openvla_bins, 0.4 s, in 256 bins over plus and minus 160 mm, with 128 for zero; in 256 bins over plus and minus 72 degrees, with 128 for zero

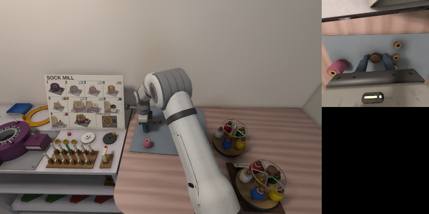R -90 115 919, 1 76 65, 3 -65 76, 44. Base. Camera 721, 0 -76 -65

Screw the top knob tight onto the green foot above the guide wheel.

128 128 127 128 128 128 59 128 128 128
